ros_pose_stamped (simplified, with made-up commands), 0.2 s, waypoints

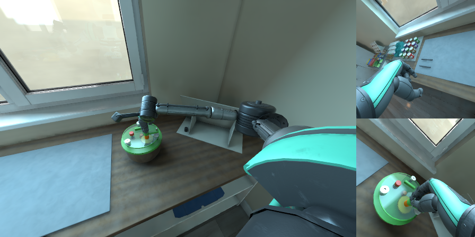R 547 -189 193, 4 -2 -100, 97 -22 5, 0, tips 15 42 124, 24 51 125, 6 50 125, -10 40 60, -21 40 54. L 389 428 352, 0 -1 -100, -86 -51 1, 21, tips 15 -22 125, 15 -72 125, 7 -43 75, -10 -40 66, -22 -39 60. Base. Head -35 35. Camera 96 -50 611, 64 -47 -61, -57 -82 3
right_pose: {position: {x: 0.5469, y: -0.1893, z: 0.1929}, orientation: {x: 0.782, y: 0.622, z: 0.010, w: 0.022}}
right_gripper: {position: 0.0000}
right_thumb: {thumb_x: 0.0150, thumb_y: 0.0424, thumb_z: 0.1242}
right_index: {index_x: 0.0242, index_y: 0.0509, index_z: 0.1251}
right_middle: {middle_x: 0.0061, middle_y: 0.0505, middle_z: 0.1252}
right_ring: {ring_x: -0.0097, ring_y: 0.0403, ring_z: 0.0604}
right_little: {little_x: -0.0213, little_y: 0.0403, little_z: 0.0544}
left_pose: {position: {x: 0.3894, y: 0.4282, z: 0.3520}, orientation: {x: 0.868, y: -0.497, z: 0.000, w: 0.003}}
left_gripper: {position: 0.0206}
left_thumb: {thumb_x: 0.0150, thumb_y: -0.0218, thumb_z: 0.1246}
left_index: {index_x: 0.0149, index_y: -0.0718, index_z: 0.1250}
left_middle: {middle_x: 0.0066, middle_y: -0.0431, middle_z: 0.0745}
left_ring: {ring_x: -0.0097, ring_y: -0.0400, ring_z: 0.0662}
left_little: {little_x: -0.0216, little_y: -0.0391, little_z: 0.0596}
base: {forward: 0.0000, left: 0.0000, turn_left: 0.000}
head: {pan: -0.605, tilt: 0.610}

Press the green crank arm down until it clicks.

right_pose: {position: {x: 0.5471, y: -0.1892, z: 0.1906}, orientation: {x: 0.782, y: 0.622, z: 0.010, w: 0.022}}
right_thumb: {thumb_x: 0.0150, thumb_y: 0.0465, thumb_z: 0.1229}
right_index: {index_x: 0.0235, index_y: 0.0489, index_z: 0.1243}
right_middle: {middle_x: 0.0059, middle_y: 0.0482, middle_z: 0.1241}
right_ring: {ring_x: -0.0097, ring_y: 0.0419, ring_z: 0.0598}
right_little: {little_x: -0.0212, little_y: 0.0405, little_z: 0.0553}
left_pose: {position: {x: 0.3892, y: 0.4281, z: 0.3520}, orientation: {x: 0.868, y: -0.497, z: 0.000, w: 0.003}}
left_gripper: {position: 0.0204}
left_thumb: {thumb_x: 0.0152, thumb_y: -0.0220, thumb_z: 0.1246}
left_index: {index_x: 0.0148, index_y: -0.0714, index_z: 0.1250}
left_middle: {middle_x: 0.0065, middle_y: -0.0432, middle_z: 0.0747}
left_ring: {ring_x: -0.0097, ring_y: -0.0400, ring_z: 0.0663}
left_little: {little_x: -0.0214, little_y: -0.0391, little_z: 0.0596}
base: {forward: -0.0001, left: -0.0002, turn_left: 0.000}
